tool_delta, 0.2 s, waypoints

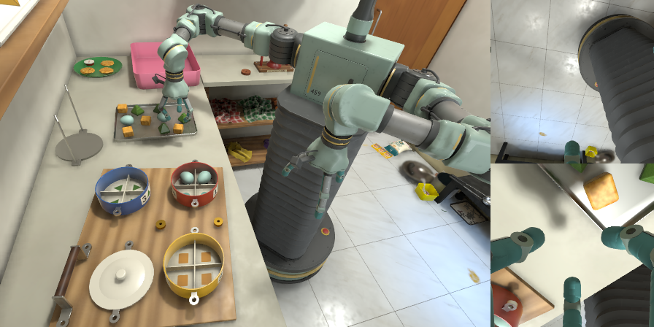R -196 608 877, 0 100 0, 85 0 52, 58, tips 0 -36 147, 32 19 146, -32 19 147. L 227 495 452, 0 100 0, -83 0 56, 142, tips 0 82 147, 71 -41 147, -71 -41 147. Base. Camera 732, 7 69 72, 99 -10 0

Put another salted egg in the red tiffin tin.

R564500506500500480501t500499500i501500500m500500500 L500500500500500500500 B500500500
